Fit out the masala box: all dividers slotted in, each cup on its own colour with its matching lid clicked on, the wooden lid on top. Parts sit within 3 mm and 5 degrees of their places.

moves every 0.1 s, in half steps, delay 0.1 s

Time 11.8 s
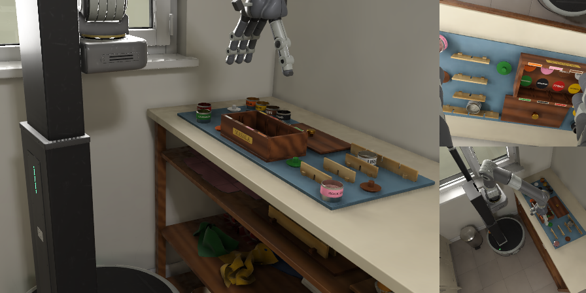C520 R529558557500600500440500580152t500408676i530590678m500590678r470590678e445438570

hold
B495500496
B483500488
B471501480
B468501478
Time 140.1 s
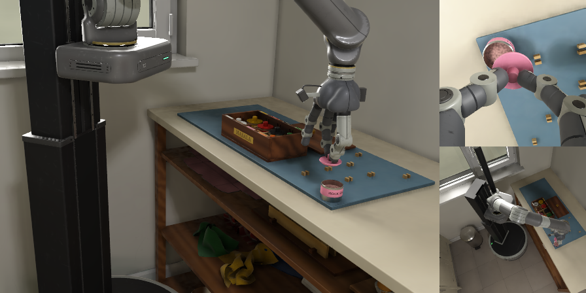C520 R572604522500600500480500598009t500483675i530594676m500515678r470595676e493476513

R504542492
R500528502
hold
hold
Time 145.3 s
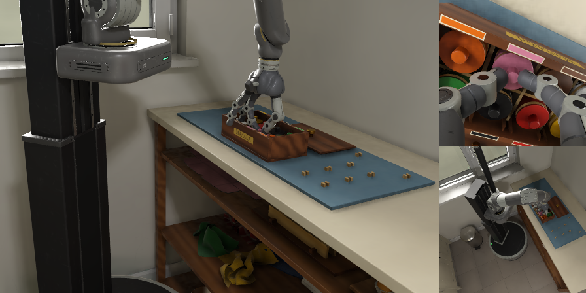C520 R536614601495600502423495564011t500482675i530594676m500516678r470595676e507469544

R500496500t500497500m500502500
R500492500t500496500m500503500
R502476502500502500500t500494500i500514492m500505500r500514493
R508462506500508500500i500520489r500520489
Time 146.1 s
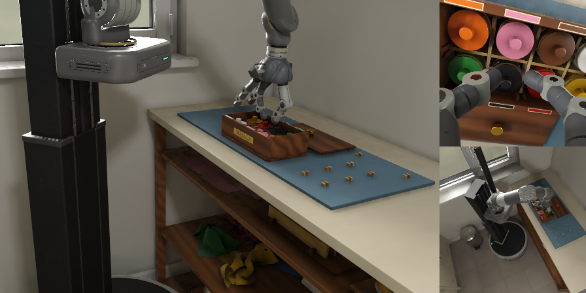C520 R542605605497600503437496578025t500475675i530617663m500523678r470618663e505466546

R599500563496586498500i500503497r500504497e543536559
R601500561498586498500i500502498
R595500559498582498500i500503497
R587502553496576498500
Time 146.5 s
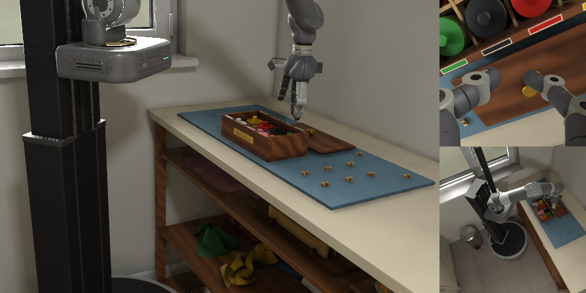C520 R566605620499600502505498600026t500475675i530621660m500523678r470625657e514473560

R565516539498556498500i500505496
R540530523500534498500i500503497
R518540510500516498500i500504497
R506540502
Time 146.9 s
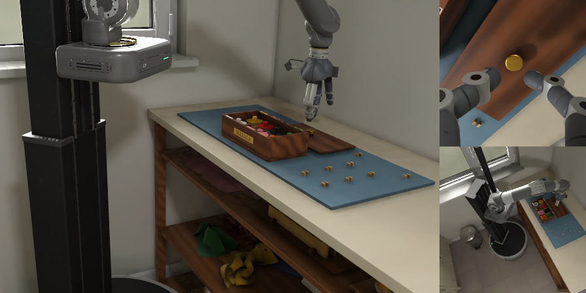C520 R578610628499600500542500591026t500475675i530623658m500523678r470625657e520482572

R500526500
hold
R498500498
hold
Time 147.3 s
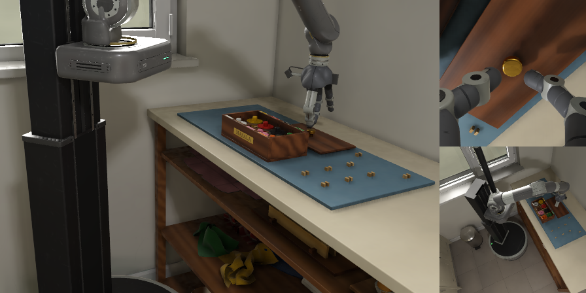C520 R579614628500600500542500591026t500475675i530624658m500523678r470625657e522486573

R500504500t500495501m500504500
R500520498t500493501m500507500
R498536498
R500538498t500496500
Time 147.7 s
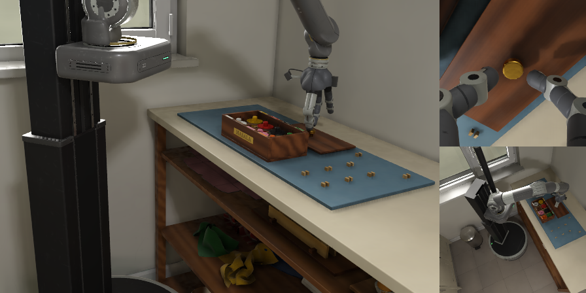C520 R579617627500600500542500591035t500470676i530624658m500528678r470625657e522487573

R500530500
R500514500500500498500
hold
hold
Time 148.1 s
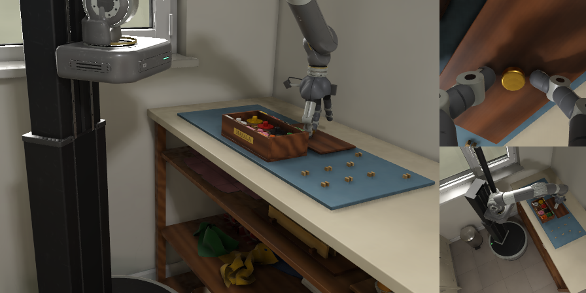C520 R579623627500600500542500591039t500468676i530624658m500530678r470625657e524491574

hold
Rt500505500m500495500
Rm500494500
Rt500505500m500494500
Rt500505500m500494500
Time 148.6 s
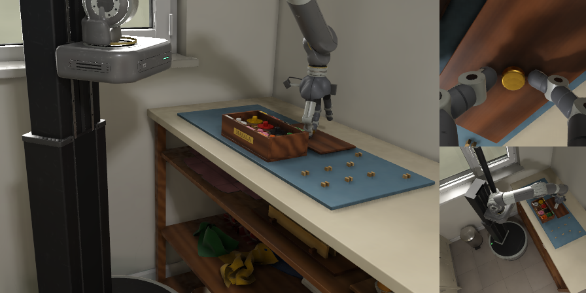C520 R579622627500600500541500591033t500471676i530624658m500527678r470625657e524490574

Rt500505500m500494500
Rt500505500m500499500
Rt500502500m500500499
Rt500511496i500499501m500481493r500498501
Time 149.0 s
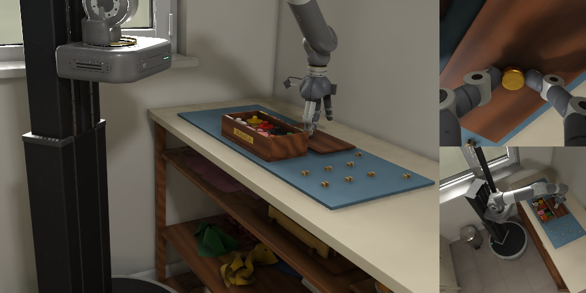C520 R579622627500600500541500591025t500476676i530624658m500524679r470625657e524490574

R500502500t500521491i500496504m500464483r500495504
Rt500530485i500492507m500453473r500493506
R500496498i500491507m500455475r500492506
R500474498i500492506m500455475r500492506
R498448500i500492506r500492506
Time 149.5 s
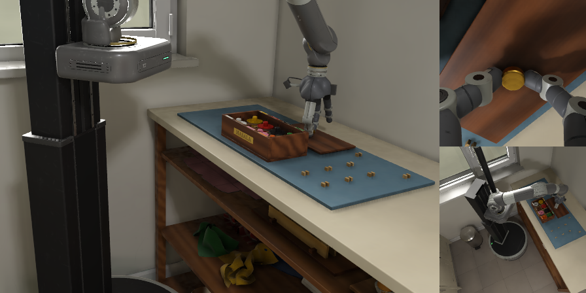C520 R579623627500600500541500591020t500478675i530617664m500521678r470617663e524490574

R486422498i500492505r500492505e478450484
R466408494r500492505e466432478
R432418487498502502500r500492505e454420477
R400440483i500495503r500492505
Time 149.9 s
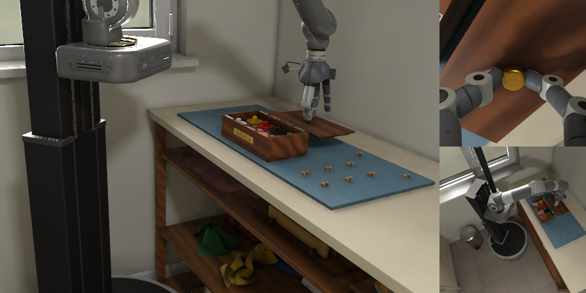C520 R575608627501600500541500591020t500478675i530606671m500521678r470607670e518479571

R382470480i500493504r500493504
R382490478
R404498481498500502500
R436498489
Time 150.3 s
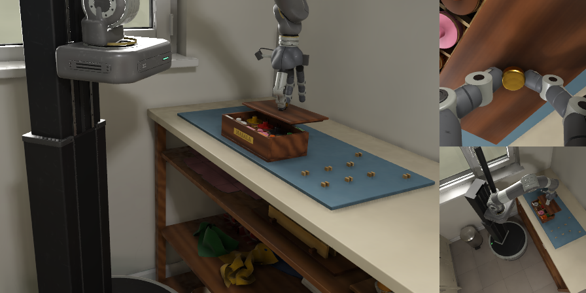C520 R551600622501600499542500591020t500478675i530600674m500521678r470599675e506463567

R468498496
hold
R500498500
hold
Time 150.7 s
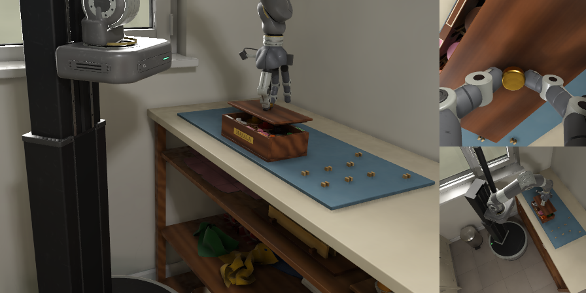C520 R542600621500600499542501591020t500478675i530599675m500521678r470598675e503459567

R498498496
R492502482502500500500
R486506464504500498500
R481512456504498498500
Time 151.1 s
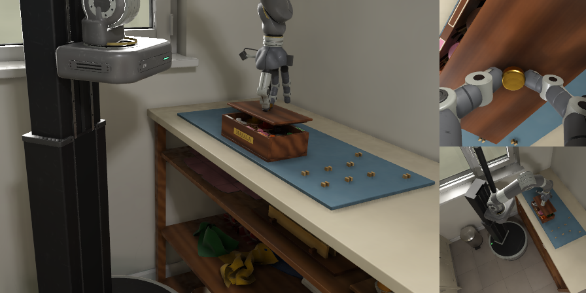C520 R542601619500600499542501591020t500478675i530599675m500521678r470598675e502458566

R481514460504498498500
R490514478
R496514492
R500514500
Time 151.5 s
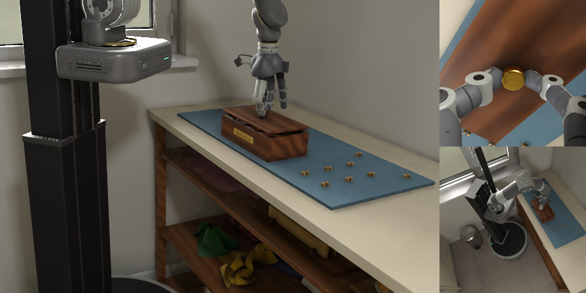C520 R538604611501600502541498591020t500478675i530599675m500521678r470598675e501457561

R500510500
R500504500
hold
hold
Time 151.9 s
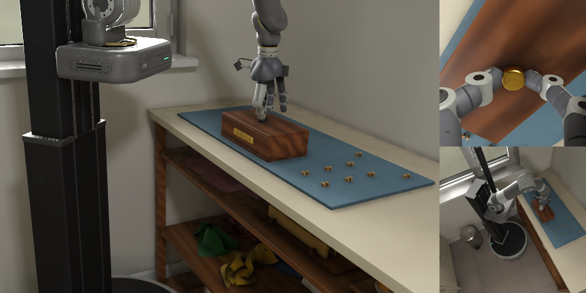C520 R538606611501600502541498591020t500478675i530599675m500521678r470598675e502458562

Rt500515494i500499500m500475490
Rt500501500i500499500m500499500
Rt500499500i500501500m500501500
R500498500t500498500i500501500m500502500
R500496500t500497500m500502500
R500490500t500492500i500507496m500507500r500507496
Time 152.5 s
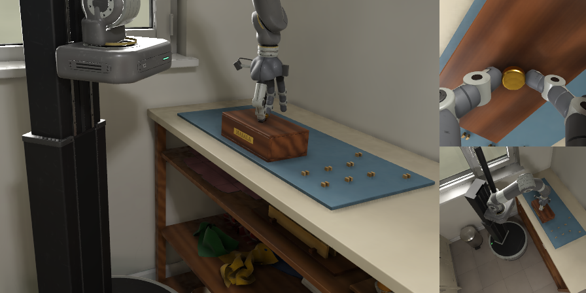C520 R538606611501600502541498591026t500475676i530600675m500524678r470598675e502458562

R498468498t500484500i500514491m500514499r500515491
R500444494t500486500i500514491r500516490
R508434466t500491500i500514490m500508500r500515490e457468459
R517438432i500512490r500512491
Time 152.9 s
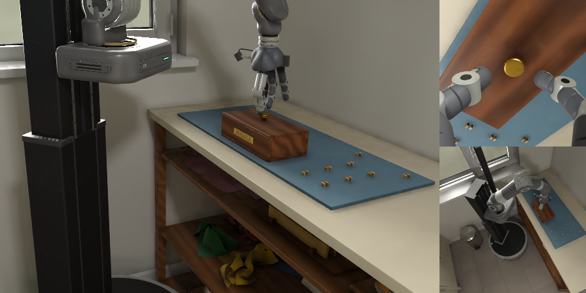C520 R539597610502600502541498591052t500462676i530613667m500537678r470613666e497454560

R525448408i500509492r500509493
R527458398i500506495
R529470394498500502500
R529478390r500502498
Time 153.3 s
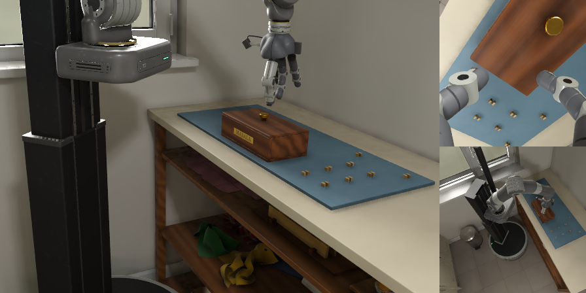C520 R544586590502600502541498591056t500460676i530624657m500539678r470623658e487449548

R529480390498502502500r500501499
R527480398
R521484420496500502500
R513490446
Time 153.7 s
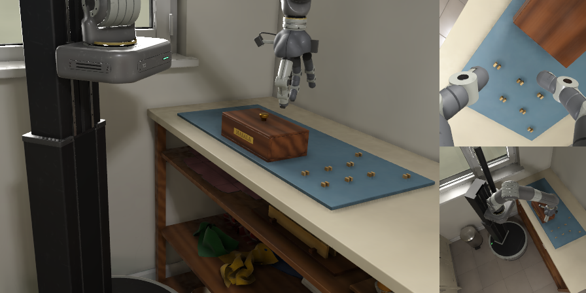C520 R550582567500600501541499591056t500460676i530625657m500539678r470624657e481448539

R508494474498500500500
R502498492
hold
hold
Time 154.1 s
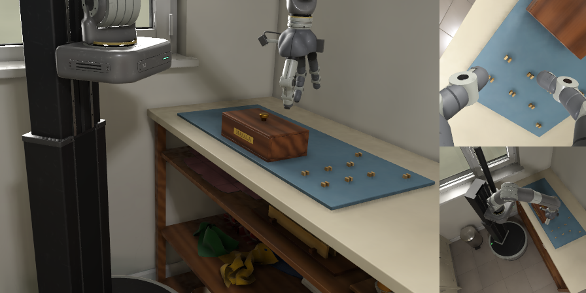C520 R551581561500600500541500591056t500460676i530625657m500539678r470624657e480448536

hold
hold
hold
hold
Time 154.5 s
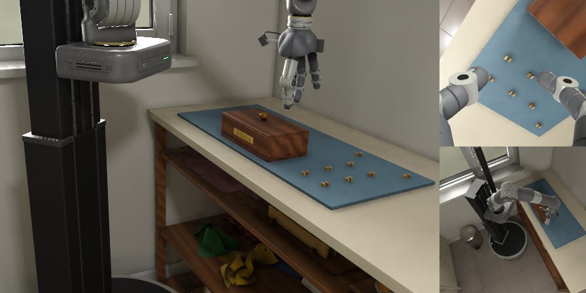C520 R551581562500600500541500591056t500460676i530625657m500539678r470624657e480448537

hold
hold
hold
hold
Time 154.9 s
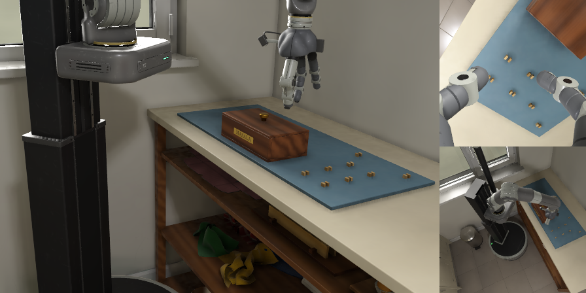C520 R551581562500600500541500591056t500460676i530625657m500539678r470624657e480448537

done
